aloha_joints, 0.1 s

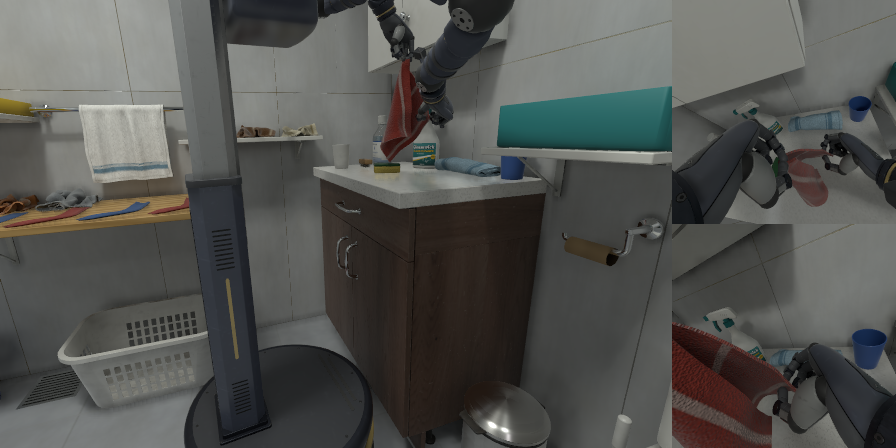R joints 44 33 -80 100 0 -29 124, 522 47 1033, 7 82 -57, 100 -8 0, 0, tips 18 35 107, 19 53 108, 6 43 74, -10 40 66, -21 39 59. L joints 101 38 -102 126 62 -83 115, 473 92 1202, -4 -20 -98, -93 -34 10, 0, tips 16 -39 107, 19 -50 108, 7 -45 62, -10 -43 56, -22 -42 51. Torso joints 901. Base. Camera -162 -812 1000, 38 89 -26, 91 -41 -3
[1.766, 0.665, -1.781, 2.193, 1.074, -1.449, 2.005, 0.00, 0.016, -0.039, 0.107, 0.019, -0.050, 0.108, 0.007, -0.045, 0.062, -0.010, -0.043, 0.056, -0.022, -0.042, 0.051, 0.760, 0.570, -1.397, 1.742, 0.005, -0.508, 2.160, 0.00, 0.018, 0.035, 0.107, 0.019, 0.053, 0.108, 0.006, 0.043, 0.074, -0.010, 0.040, 0.066, -0.021, 0.039, 0.059, 0.901, 0.000, 0.000, 0.000]

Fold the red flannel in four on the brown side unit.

[1.766, 0.665, -1.781, 2.193, 1.074, -1.449, 2.004, 0.00, 0.019, -0.049, 0.101, 0.022, -0.041, 0.102, 0.007, -0.045, 0.063, -0.011, -0.043, 0.056, -0.021, -0.041, 0.052, 0.760, 0.569, -1.397, 1.741, 0.005, -0.508, 2.160, 0.01, 0.018, 0.038, 0.106, 0.020, 0.048, 0.107, 0.006, 0.044, 0.073, -0.010, 0.040, 0.066, -0.021, 0.039, 0.060, 0.901, 0.000, 0.000, 0.000]
